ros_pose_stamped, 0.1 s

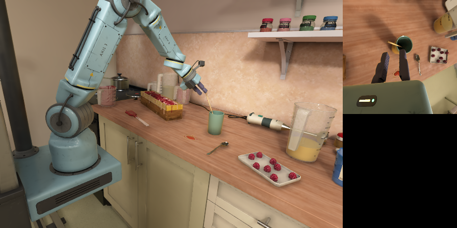R 587 -157 1107, 62 -42 -66, -10 -88 47, 24. Base. Camera -147 -660 1269, 69 66 -31, 70 -71 5
pose: {position: {x: 0.5867, y: -0.1568, z: 1.1066}, orientation: {x: 0.910, y: 0.036, z: 0.332, w: 0.244}}
gripper: {position: 0.0240}
base: {forward: 0.0000, left: 0.0000, turn_left: 0.000}

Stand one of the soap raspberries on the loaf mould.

pose: {position: {x: 0.5780, y: -0.1750, z: 1.1004}, orientation: {x: 0.908, y: -0.012, z: 0.338, w: 0.248}}
base: {forward: 0.0000, left: 0.0002, turn_left: 0.000}
